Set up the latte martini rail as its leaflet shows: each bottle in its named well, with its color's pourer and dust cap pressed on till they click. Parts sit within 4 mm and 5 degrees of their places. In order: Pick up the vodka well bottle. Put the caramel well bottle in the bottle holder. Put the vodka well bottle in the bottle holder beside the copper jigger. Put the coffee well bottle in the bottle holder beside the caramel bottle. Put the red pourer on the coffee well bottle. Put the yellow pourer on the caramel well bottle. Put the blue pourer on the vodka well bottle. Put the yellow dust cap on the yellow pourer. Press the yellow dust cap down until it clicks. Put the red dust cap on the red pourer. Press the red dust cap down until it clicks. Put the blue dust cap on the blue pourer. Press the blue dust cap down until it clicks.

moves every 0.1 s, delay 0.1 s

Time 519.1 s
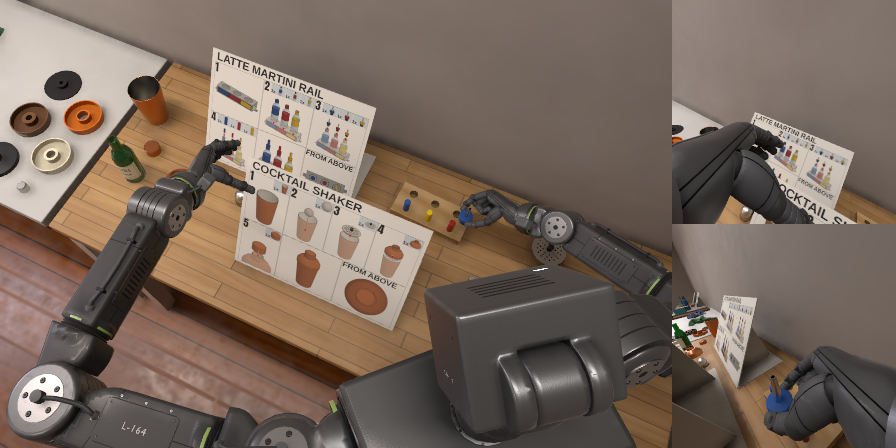C565 R571763378425565488484500599014t513521604i512558605m505537552r492535547l482535543e649709303 L457710379572564527535500406081t513510603i518411604m503410605r489410602l477412586e413680273

R520480433500493500500
R522482436500493500500
R526487443500494500500
R528494454e486501435
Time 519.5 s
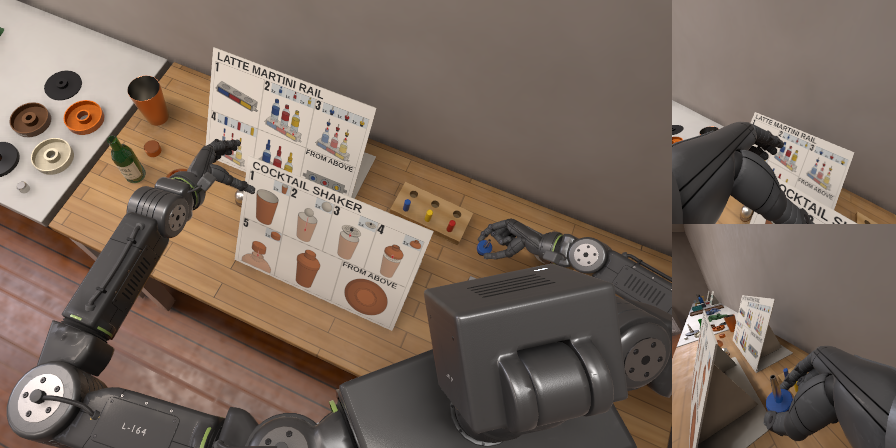C565 R578757357426565483478500598014t513521604i512558605m505537552r492535547l482535543e655700286 L457710379572564527535500406081t513510603i518411604m503410605r489410602l477412586e413680273

R528501469e481510447
R522504482e481514463
R515505491
hold
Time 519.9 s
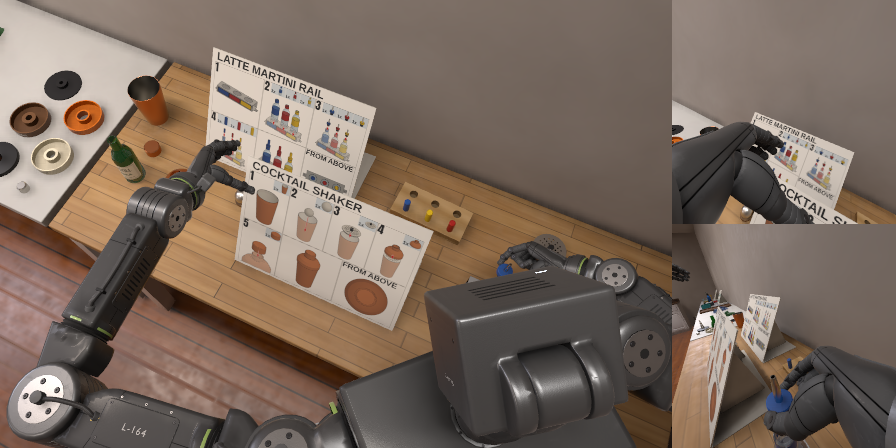C565 R586756345426565481475500597014t513521604i512558605m505537552r492535547l482535543e651701268 L457710379572564527535501406081t513510603i518411604m503410605r489410602l477412586e413680273

R503501498500499500500
hold
hold
hold
